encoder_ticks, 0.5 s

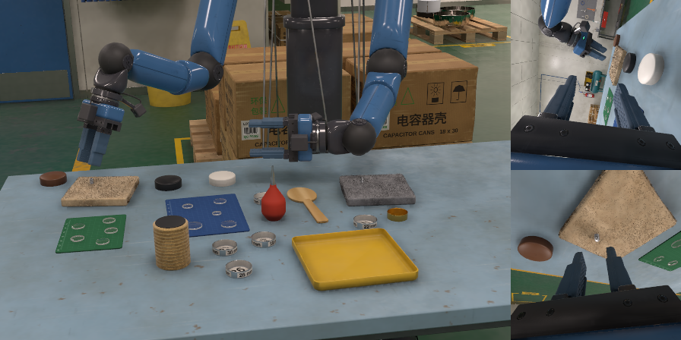R joints 30 17 95 -4 -87 8, 541 -499 875, 33 -27 -91, 63 78 0, 32. L joints -17 18 63 93 -74 -10, 516 -137 909, 0 -100 0, 0 0 -100, 55. Torso joints 667. Base. Camera 2040 -29 1372, -94 -7 -33, -6 100 -3
2389,2236,3132,2004,1057,2144,32,1859,2254,2760,3103,1209,1940,55,667,0,0,2048

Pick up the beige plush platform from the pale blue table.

2387,2241,3100,2004,1083,2147,32,1859,2255,2759,3103,1210,1940,55,667,0,0,2048
